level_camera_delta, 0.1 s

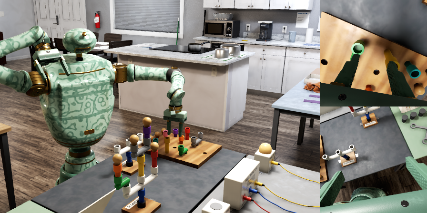R -461 322 1498, 47 78 -40, -65 0 -76, 110. L 79 655 1644, -1 100 0, -92 -1 40, 50. Base. Camera 781, 0 30 95, 100 -1 0

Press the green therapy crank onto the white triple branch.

R500500500 L540525519500513499500 B500500500
